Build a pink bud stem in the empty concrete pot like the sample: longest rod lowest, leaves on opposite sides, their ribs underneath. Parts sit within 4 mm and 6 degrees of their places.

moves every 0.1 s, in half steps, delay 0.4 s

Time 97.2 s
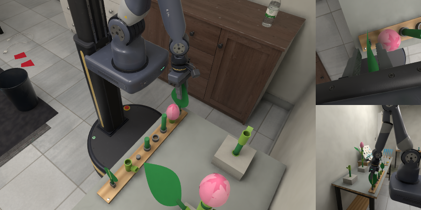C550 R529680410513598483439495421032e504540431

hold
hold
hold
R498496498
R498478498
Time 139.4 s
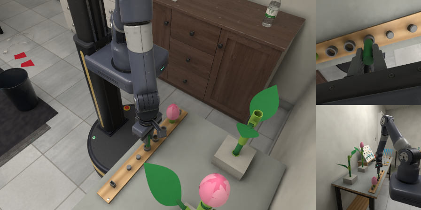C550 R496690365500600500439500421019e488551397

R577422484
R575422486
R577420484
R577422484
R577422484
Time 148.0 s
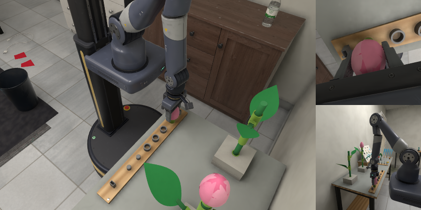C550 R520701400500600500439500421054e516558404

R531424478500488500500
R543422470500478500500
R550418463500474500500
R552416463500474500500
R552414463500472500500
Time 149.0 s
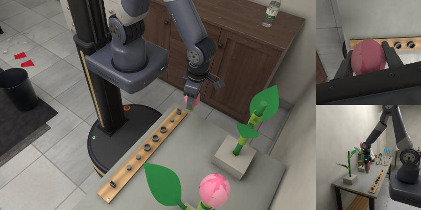C550 R538662388500600500466500406054e498539427

R550418463500474500500
R550418463500474500500
R550418465500472500500
R550418463500472500500
R550416463500472500500
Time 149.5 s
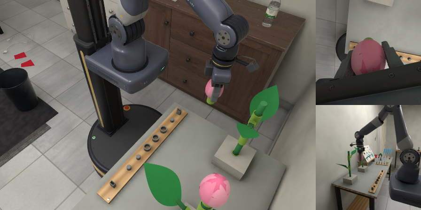C550 R552639377500600500492500400054e497539428

R550418463500474500500
R555422461500474498500
R557436460500476498500
R555466461500484500500
R548494466500492500500
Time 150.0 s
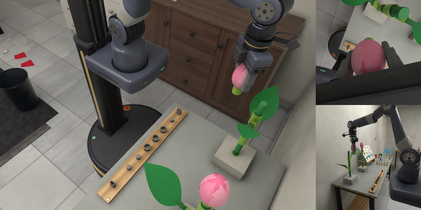C550 R568614366499600500520500402054e504543423

R528506480
hold
hold
hold
R498500498
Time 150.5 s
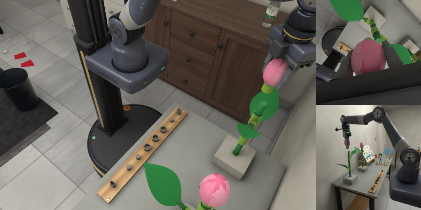C550 R579608358499600501531501405054e515552414

hold
R493502491
R484508474
R484514468
R487516477
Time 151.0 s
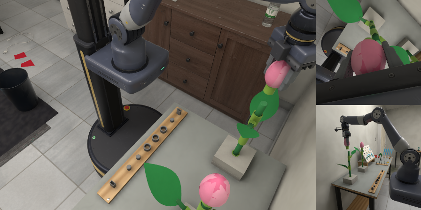C550 R579608358500600500530500405054e515552414

R493516489
R496518497
R498522500
R498526500
R503524506494500503500
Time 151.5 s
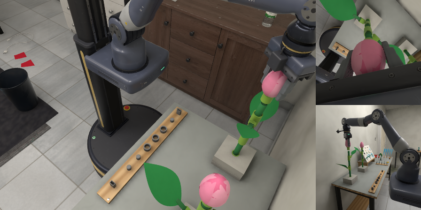C550 R576612352500600500530500405054e515554410

R508518517487500508500
R513510524483500512500
R515508524483500512500
R510512517489500509500
R503514508
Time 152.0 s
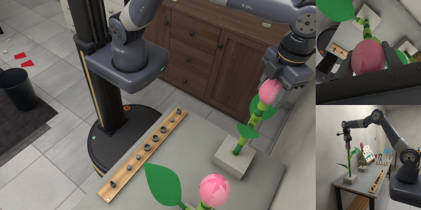C550 R578619353497600496530497405054e516553412

R496512497502500500500
R491506491507500495500
R486502488509500493500
R486502486511500491500
R488502487511500491500
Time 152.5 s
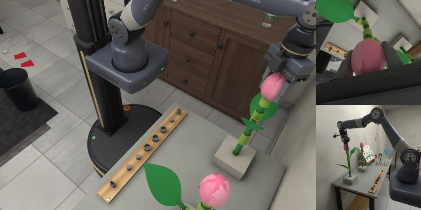C550 R580621357492599489531492405054e519553415

R491504491509500495500
R493504493506500497500
hold
hold
hold
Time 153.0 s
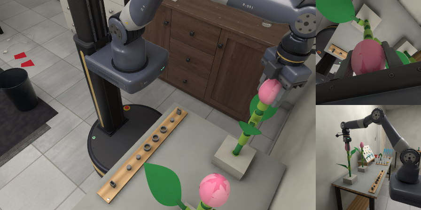C550 R578620354498600498531499405054e516553412

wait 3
R498504500500502500516
hold
hold
R496498501
hold
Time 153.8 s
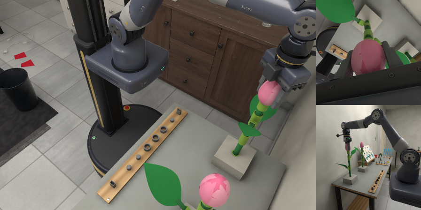C550 R578620353499600498531499405054e516554411

hold
R485492496500500500515
R464482490
R438474488
R418468490
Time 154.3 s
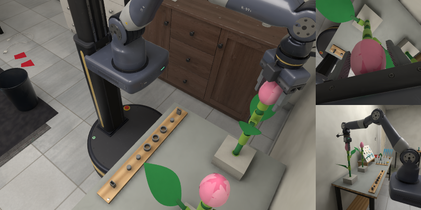C550 R577621353499600498530499405070e516554411

R410466508
R412468536
R416470555
R419470561
R427474556
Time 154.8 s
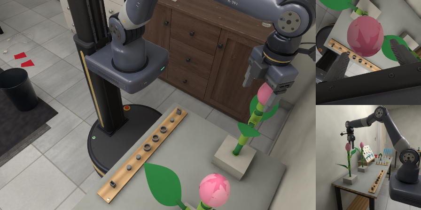C550 R561614352499600498530499405085e505546415

R439480546
R460486531
R483494512
hold
hold
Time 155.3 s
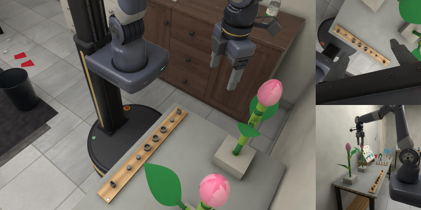C550 R542608365499600498530498405085e488536432

hold
R519506477
R542516452502500500500
R560524434
R569526425502500498500
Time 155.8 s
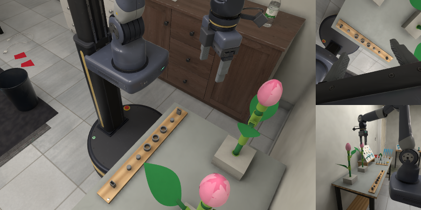C550 R538607368499600498530499405085e486535434

R580530433
R584528451
R578522480
R563516504
R536508511
